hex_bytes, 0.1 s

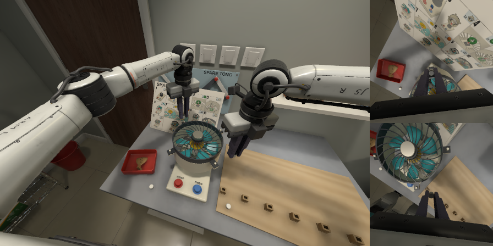R 170 360 243, 1 100 0, 97 -1 23, 17. L -7 374 466, 0 100 1, 89 0 45, 17. Base. Head 10 42. Camera 585, 0 67 74, 100 0 0

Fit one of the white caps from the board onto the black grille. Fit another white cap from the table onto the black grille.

83071B8397F88007A2FFF800800800800800800FF6800800800800800
